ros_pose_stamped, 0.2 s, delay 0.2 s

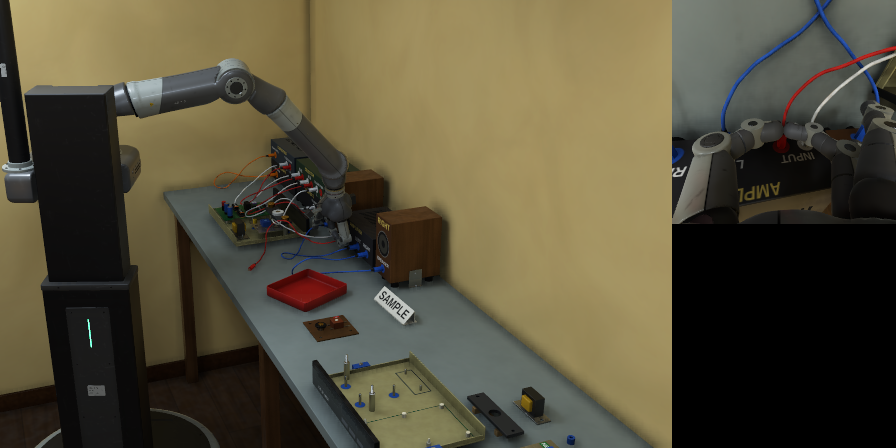R 311 -659 846, 25 -6 -97, 89 40 21, 0, tips 0 -13 158, 30 106 171, 0 9 160, -30 105 170. Base. Camera -2178 -606 1860, 93 -2 -36, -2 -100 0
pose: {position: {x: 0.3106, y: -0.6587, z: 0.8462}, orientation: {x: 0.544, y: 0.829, z: 0.047, w: 0.122}}
gripper: {position: 0.0000}
thumb: {thumb_x: 0.0000, thumb_y: -0.0130, thumb_z: 0.1584}
index: {index_x: 0.0303, index_y: 0.1058, index_z: 0.1709}
middle: {middle_x: 0.0000, middle_y: 0.0095, middle_z: 0.1604}
ring: {ring_x: -0.0303, ring_y: 0.1052, ring_z: 0.1704}
base: {forward: 0.0000, left: 0.0000, turn_left: 0.000}

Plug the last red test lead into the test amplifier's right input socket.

pose: {position: {x: 0.3087, y: -0.6530, z: 0.8461}, orientation: {x: 0.546, y: 0.827, z: 0.046, w: 0.122}}
gripper: {position: 0.0142}
thumb: {thumb_x: 0.0000, thumb_y: -0.0201, thumb_z: 0.1582}
index: {index_x: 0.0303, index_y: 0.1242, index_z: 0.1576}
middle: {middle_x: 0.0000, middle_y: 0.0180, middle_z: 0.1600}
ring: {ring_x: -0.0303, ring_y: 0.1240, ring_z: 0.1575}
base: {forward: -0.0001, left: 0.0000, turn_left: 0.000}
